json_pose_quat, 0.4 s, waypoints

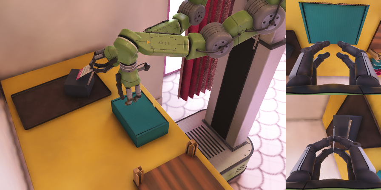R 598 -258 162, 70 -48 -53, -44 30 -85, 0, tips 18 -4 146, 18 6 145, -18 5 145, -18 -5 145. L 564 15 171, 3 0 -100, 0 100 0, 18, tips 19 17 147, 18 -17 147, -18 -17 146, -18 17 146. Base. Camera 900 703 922, -36 -62 -69, -86 50 0
{"right": {"position": [0.598, -0.258, 0.162], "rotation": [0.225, -0.409, 0.773, -0.430], "gripper": 0.000, "thumb": [0.018, -0.004, 0.146], "index": [0.018, 0.006, 0.145], "middle": [-0.018, 0.005, 0.145], "ring": [-0.018, -0.005, 0.145]}, "left": {"position": [0.564, 0.015, 0.171], "rotation": [0.015, -0.002, 1.000, 0.001], "gripper": 0.018, "thumb": [0.019, 0.017, 0.147], "index": [0.018, -0.017, 0.147], "middle": [-0.018, -0.017, 0.146], "ring": [-0.018, 0.017, 0.146]}, "base": [0.000, 0.000, 0.000]}

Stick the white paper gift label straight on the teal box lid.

{"right": {"position": [0.511, -0.137, 0.154], "rotation": [0.308, -0.545, 0.679, -0.384], "thumb": [0.018, 0.021, 0.129], "index": [0.018, -0.028, 0.121], "middle": [-0.018, -0.029, 0.121], "ring": [-0.018, 0.029, 0.121]}, "left": {"position": [0.563, 0.015, 0.171], "rotation": [0.016, -0.002, 1.000, 0.001], "middle": [-0.018, -0.017, 0.147], "ring": [-0.018, 0.017, 0.147]}}
